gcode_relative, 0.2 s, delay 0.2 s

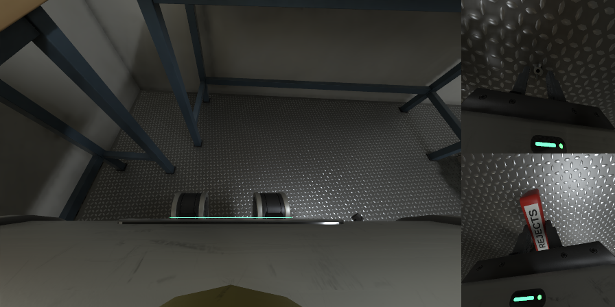R 100 -366 185, 0 0 -100, -58 -82 0, 29. L 66 379 32, 0 0 -100, 64 77 0, 34. Base. Head 0 62. Camera 104 0 877, 47 0 -88, 0 -100 0

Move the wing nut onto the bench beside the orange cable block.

T1 G91 G1 X0.0 Y0.0 Z0.0 A0.0 B0.0 C0.0 S0.0
T2 G91 G1 X0.0 Y-0.4 Z-4.9
